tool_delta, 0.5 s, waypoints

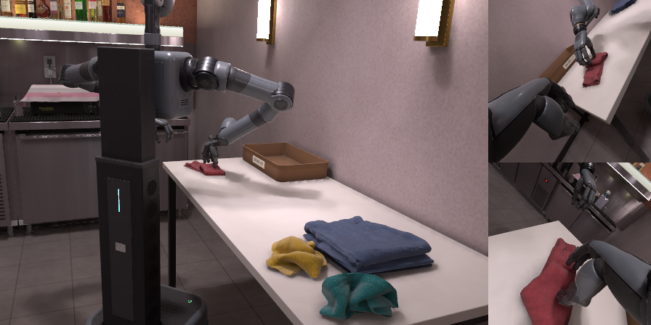R -136 521 1992, -6 100 7, -58 -9 81, 55, tips 17 11 124, 27 82 125, 6 83 124, -16 83 121. L -393 463 2186, 20 98 -2, -97 20 13, 28, tips 17 -25 124, 26 -69 125, 6 -69 124, -15 -69 121. Base. Camera 1367, 1 25 97, 100 -4 0

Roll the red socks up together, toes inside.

R500499515507500500485t500507500i500491500m500490500r500491500 L500500500500500500501t500500500i500500500m500500500r500500500 B500500500
